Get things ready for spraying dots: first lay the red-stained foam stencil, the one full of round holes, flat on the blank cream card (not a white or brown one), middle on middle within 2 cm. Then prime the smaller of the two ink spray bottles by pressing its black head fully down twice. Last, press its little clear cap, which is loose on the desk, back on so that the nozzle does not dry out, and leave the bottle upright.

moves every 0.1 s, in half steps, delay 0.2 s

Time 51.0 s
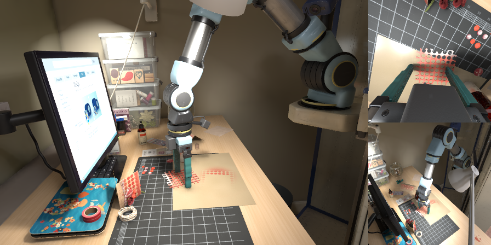C518 R492595397499600502465498594080e534452409

hold
R500504500500500500460
R500506500501500502460
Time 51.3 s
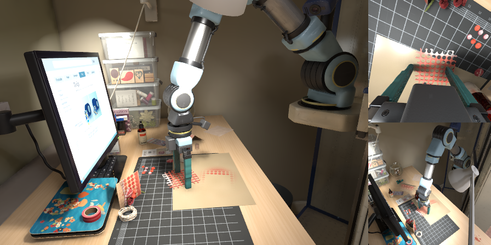C518 R492595397499600502465498594080e534452408

R501506502503500501463
R501506504
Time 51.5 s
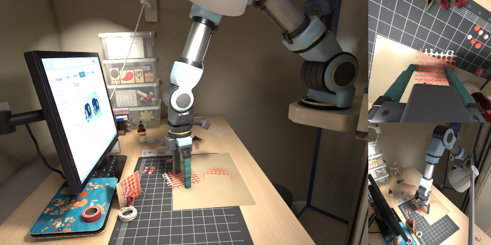C518 R492595397499600502465498594071e534452408

hold
hold
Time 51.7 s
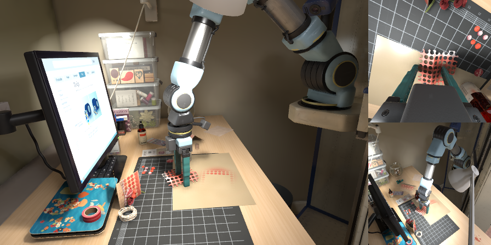C518 R492595397499600503465497594053e534452407

hold
R501510502500500500500
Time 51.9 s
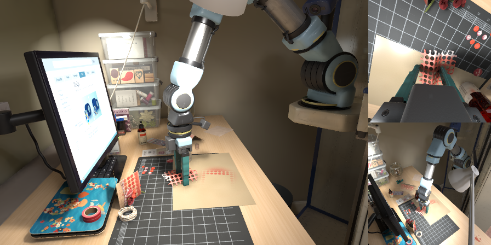C518 R492594397499600503465496594049e534452407

hold
hold
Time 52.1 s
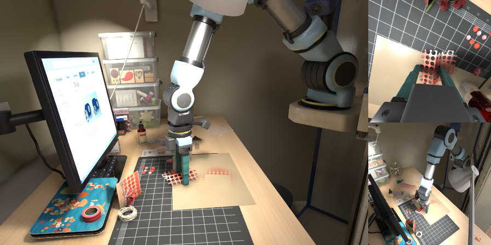C518 R492594397498600504465496594048e535452406

R502500503
R502488503
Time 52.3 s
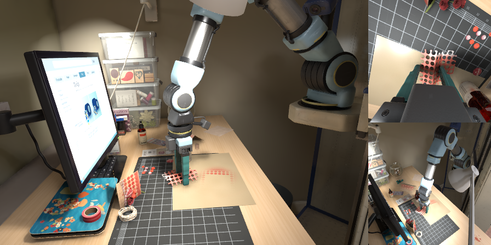C518 R492594397498600504465495594047e535452406

R502484503
R501482504
